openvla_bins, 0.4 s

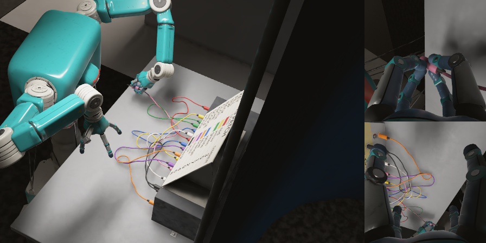R -285 69 1520, 5 68 74, -56 -59 58, 126, tips 0 -73 123, 73 0 123, 0 73 123, -73 0 123. L -221 -168 2047, -66 26 71, 74 6 67, 9, tips 0 16 122, 6 0 116, 0 -6 117, -17 0 122. Base. Camera 1513, 13 -66 -74

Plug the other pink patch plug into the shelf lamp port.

128 128 128 128 128 128 255 128 128 128 128 128 128 128 128 128 128 128 128 130 122 119 128 128 128 0 128 128 128 128 128 128 128 128 128 128 128 128 128 128 128
